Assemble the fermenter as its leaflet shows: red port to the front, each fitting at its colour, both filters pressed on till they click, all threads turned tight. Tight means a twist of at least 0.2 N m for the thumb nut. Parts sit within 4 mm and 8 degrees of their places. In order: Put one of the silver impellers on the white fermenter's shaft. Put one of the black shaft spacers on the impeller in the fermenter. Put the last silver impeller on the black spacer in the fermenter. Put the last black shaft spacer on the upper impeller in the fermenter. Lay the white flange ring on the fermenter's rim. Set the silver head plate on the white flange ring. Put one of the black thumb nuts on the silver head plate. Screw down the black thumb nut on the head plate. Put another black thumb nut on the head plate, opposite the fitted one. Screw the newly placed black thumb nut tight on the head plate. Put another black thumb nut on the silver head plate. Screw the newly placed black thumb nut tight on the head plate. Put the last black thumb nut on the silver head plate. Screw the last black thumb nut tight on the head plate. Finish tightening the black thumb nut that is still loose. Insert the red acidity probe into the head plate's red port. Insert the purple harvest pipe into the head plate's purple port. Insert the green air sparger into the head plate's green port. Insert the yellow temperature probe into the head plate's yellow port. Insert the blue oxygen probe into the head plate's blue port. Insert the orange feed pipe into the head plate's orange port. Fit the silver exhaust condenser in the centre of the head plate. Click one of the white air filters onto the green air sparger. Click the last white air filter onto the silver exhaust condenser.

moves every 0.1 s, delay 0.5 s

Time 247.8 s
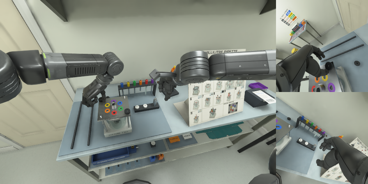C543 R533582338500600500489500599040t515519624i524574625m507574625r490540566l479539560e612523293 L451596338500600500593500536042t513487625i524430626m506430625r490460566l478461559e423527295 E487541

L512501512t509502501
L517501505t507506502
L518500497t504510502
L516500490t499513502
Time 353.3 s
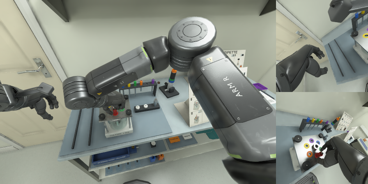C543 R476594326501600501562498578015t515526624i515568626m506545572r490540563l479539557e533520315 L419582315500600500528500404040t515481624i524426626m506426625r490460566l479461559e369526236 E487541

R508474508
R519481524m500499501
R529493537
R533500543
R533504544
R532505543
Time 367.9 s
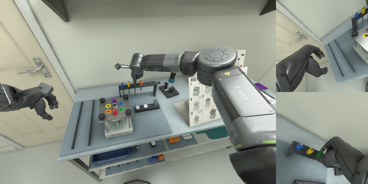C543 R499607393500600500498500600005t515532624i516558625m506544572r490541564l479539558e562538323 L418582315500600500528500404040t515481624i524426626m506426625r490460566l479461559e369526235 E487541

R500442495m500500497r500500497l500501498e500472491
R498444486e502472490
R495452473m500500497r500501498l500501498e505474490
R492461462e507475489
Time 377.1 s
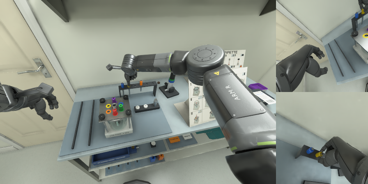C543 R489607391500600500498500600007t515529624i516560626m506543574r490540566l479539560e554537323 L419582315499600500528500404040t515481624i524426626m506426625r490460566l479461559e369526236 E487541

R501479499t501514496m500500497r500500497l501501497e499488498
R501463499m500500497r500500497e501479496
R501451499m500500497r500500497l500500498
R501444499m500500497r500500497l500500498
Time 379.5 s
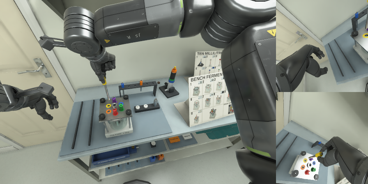C543 R467562340501600500498500600006t515531624i516558626m507545563r490543556l478542551e548502309 L419582315500600500528500404040t515481624i524426626m506426625r490460566l479461559e369526236 E487541

hold
R502499499499500501500
R502500500
R501501500498500500500
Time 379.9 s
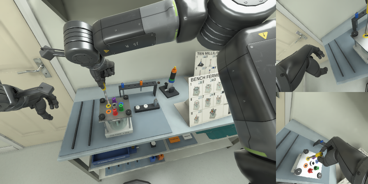C543 R466566338500600500498500600006t515531624i516558626m507545563r490543556l478542551e546504309 L419582315499600500528500404040t515481624i524426626m506426625r490460566l479461559e369526236 E487541

R501501500498500500500
R501502499498500500500
R501503500
R501504499
R501504499
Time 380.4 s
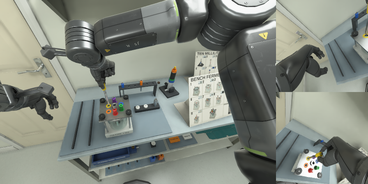C543 R467566338500600499498501600006t515531624i516558626m507545563r490543556l478542551e546504310 L419582315500600500528500404040t515481624i524426626m506426625r490460566l479461559e369526236 E487541

hold
hold
R502499500
hold
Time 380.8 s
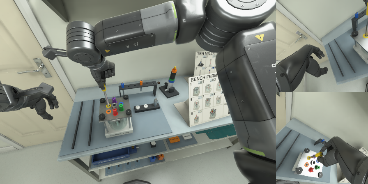C543 R466568338500600496498504600006t515531624i516558626m507545563r490543556l478542551e546505310 L419582315500600500528500404040t515481624i524426626m506426625r490460566l479461559e369526236 E487541

hold
R501499499
R501501499
R501510499
R501521499
R501530499
R501535499
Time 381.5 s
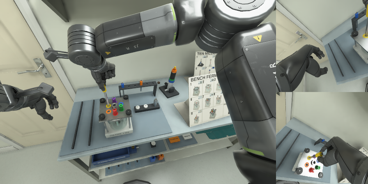C543 R466569338500600496498504600006t515531624i516558626m507545563r490543556l478542551e546505311 L419582315500600500528500404040t515481624i524426626m506426625r490460566l479461559e369526236 E487541

R502537499
R501536499
R501529499
R501521499t503515495
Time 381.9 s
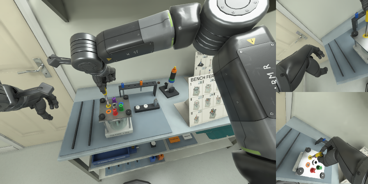C543 R466577338500600497498504600006t515531624i516558626m507545563r490543556l478542551e545509313 L419582315500600500528500404040t515481624i524426626m506426625r490460566l479461559e369526236 E487541

R501511499
hold
hold
hold
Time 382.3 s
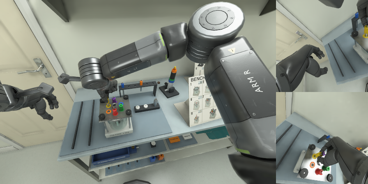C543 R466590338500600496498504600006t515531624i516558626m507545563r490543556l478542551e543514315 L419582315500600500528500404040t515481624i524426626m506426625r490460566l479461559e369526236 E487541

Rt501507498i501493498
Rt499500500i500499500
Rt500499500i500501500
Rt500499500i500501500
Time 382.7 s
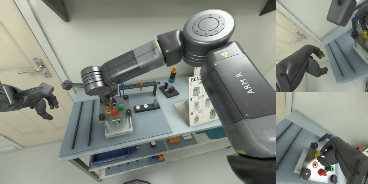C543 R466594338500600496498504600006t516531624i516558626m507545563r490543556l478542551e542517316 L419582315500600500528500404040t515481624i524426626m506426625r490460566l479461559e369526236 E487541

Rt500498500i500502500
Rt500498500i499503500
Rt500494500i499509499m500499504r500499504l501498502
Rt500495500i500507499l501497503
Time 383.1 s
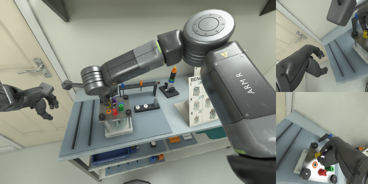C543 R466594338500600496498504600007t516530624i516559626m507545563r490543556l478542551e542517316 L419582315500600500528500404040t515481624i524426626m506426625r490460566l479461559e369526236 E487541

Rt500498500m500499508r500498507l500498505
Rt500502500i500501500m500500505l500499504
Rm500501504r500500503
Rm500500502r500500502l501500502
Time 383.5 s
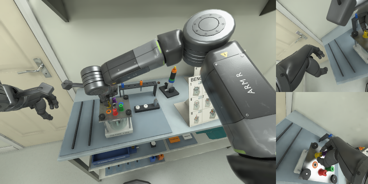C543 R466594338500600496498504600011t516527624i515562626m507545563r490543556l478542551e542517316 L419582315500600500528500404040t515481624i524426626m506426625r490460566l479461559e369526236 E487541

Rt499500500m499500502r500500502l501500502
Rt499500500m499500502
Rm500500502r500500502l500500502
R502497499t500497500i500503500m500500502
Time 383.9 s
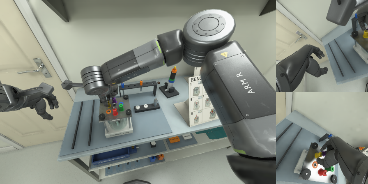C543 R466594338500600496498504600016t516525624i515568625m507544570r490540563l478539556e542517316 L419582315500600500528500404040t515481624i524426626m506426625r490460566l479461559e369526236 E487541

R502484500t500494500i500506500
R503473505500501500500
R506478523500503500500e507491497
R511493542500506500500
R514505554501510500500
R514510556502513500500
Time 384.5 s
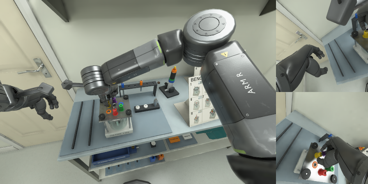C543 R466594338500600496498504600017t515524624i515569626m506544574r490541566l478539560e542517316 L419582315500600500528500404040t515481624i524426626m506426625r490460566l479461559e369526236 E487541

R514512556502514500500
R514512555502513500500
R514514553502512500500
R513515551502512500500
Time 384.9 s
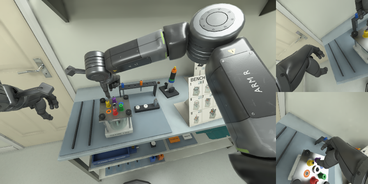C543 R469587350500600496503504600024t515520624i515574626m506544574r490541566l478539560e544514316 L419582315500600500528501404040t515481624i524426626m506426625r490460566l479461559e369526236 E487541

R511515543502509500500
R509514532
R505509517501501500500
R503503506501501500500
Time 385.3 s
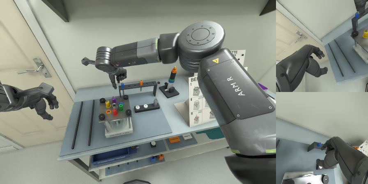C543 R475593375500600498523502597024t515520624i515574626m506544574r490541566l478539560e541525319 L419582315499600500528500404040t515481624i524426626m506426625r490460566l479461559e369526236 E487541

hold
hold
hold
R500508499t500506500i500495500
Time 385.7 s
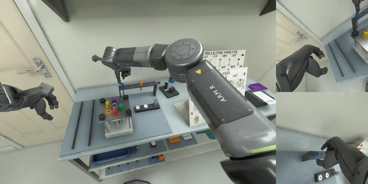C543 R479598388500600499531501595024t515520624i515574626m506544574r490541566l478539560e536532320 L419583315500600500528500404040t515481624i524426626m506426625r490460566l479461559e369526236 E487541

R501517499
R501520499i500495500
R501516500t500504500i500494500
R501509499t500504500i500494500
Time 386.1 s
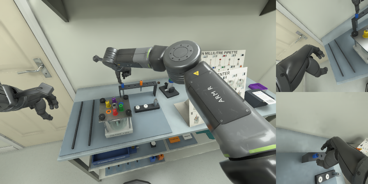C543 R479599389500600500532500595024t515520624i515574626m506544574r490541566l478539560e535534320 L419582315500600500528501404040t515481624i524426626m506426625r490460566l479461559e369526236 E487541

R501503499t500504500i500494500
Rt500504500i500494500
Rt500504500i500494500
Rt500504500i501494500
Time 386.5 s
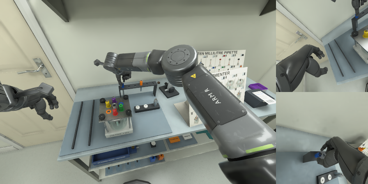C543 R479605389500600500532500595016t515526624i515569626m506544574r490541566l478539560e535537320 L419582315500600500528500404040t515481624i524426626m506426625r490460566l479461559e369526236 E487541

Rt500502499i500496498
Rt500508498i501491497m500500498r500500498l501501498
Rt501513496i502487495m500500497r500500497
Rt501515495i502487495l501501497
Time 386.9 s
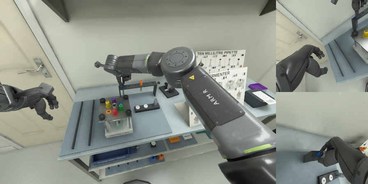C543 R479607389500600500532500595008t515530624i516562626m506544574r490541566l478539560e534538320 L419582315500600500528500404040t515481624i524426626m506426625r490460566l479461559e369526236 E487541

R501492499t502515495i502486495m500500497r500500497
R501479499m500500497r500500497l501500498
R502463499t501510497i501490497m500500497l500500498
R502451499t501506499i501494499m500500497r500500497l500500498
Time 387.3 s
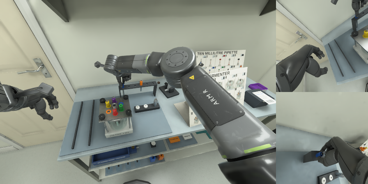C543 R479607389500600500532500595006t515530624i516559625m506544573r490541565l479539559e534538320 L419582315500600500528500404040t515481624i524426626m506426625r490460566l479461559e369526236 E487541

R502444499m500500497l500500498
R502440498i501493498m500500497r500501497l500501498
R503445489m500500497
R503453473
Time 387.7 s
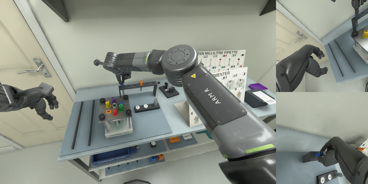C543 R478602389500600500532500595005t515532624i516559625m506544570r490541562l479540556e535537320 L419582315500600500528500404040t515481624i524426626m506426625r490460566l479461559e369526236 E487541

R504465458
R505475447t501509498i501492498r500501499e523466489
R506484443t501511497i501491497l500501499
R506489441t501512496i502489496m500501499r500501498
